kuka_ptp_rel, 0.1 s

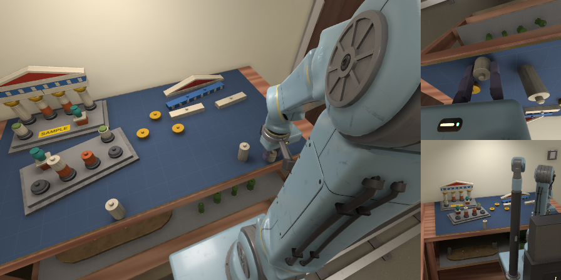R joints 9 -4 -22 142 -15 49 -42, 276 -137 30, 0 0 -100, 0 100 0, 27. Torso joints 380. Base. Camera 12 154 505, 61 -25 -75, -39 -92 0

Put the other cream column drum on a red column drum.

PTP_REL {A1 -0.04, A2 -1.10, A3 0.24, A4 -0.81, A5 -1.11, A6 2.16, A7 0.00}
GRIP(14.6)
